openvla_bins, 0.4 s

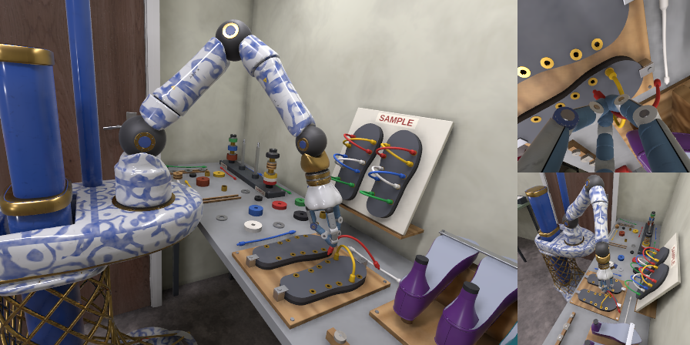R 181 169 722, 22 96 15, 88 -14 -45, 0, tips 0 -1 146, 7 5 149, -6 6 149. Base. Camera 451, 9 -95 -29

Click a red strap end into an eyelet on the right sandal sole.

128 128 128 128 128 128 113 128 128 128 128 128 128 128 128 128 128 128 128
